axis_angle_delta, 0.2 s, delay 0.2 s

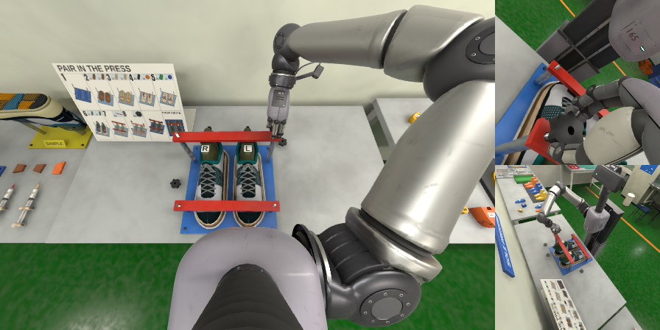R 403 -87 1043, 0 0 -100, -98 18 0, 29, tips 13 17 104, 20 59 105, 5 59 105, -9 36 47. Base. Head 0 66. Camera 111 -1 1441, 41 0 -91, 0 -100 0

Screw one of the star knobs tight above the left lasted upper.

position: 0.0 0.0 -1.1; rotation: 0.31 0.89 -0.33 0.1; gripper: 1.5; thumb: 0.1 2.0 -0.5; index: -0.1 -0.9 -0.2; middle: 0.0 -1.0 -0.3; ring: 0.0 0.0 0.1
base: 0.0 0.0 0.0
head: 0.1 -0.1
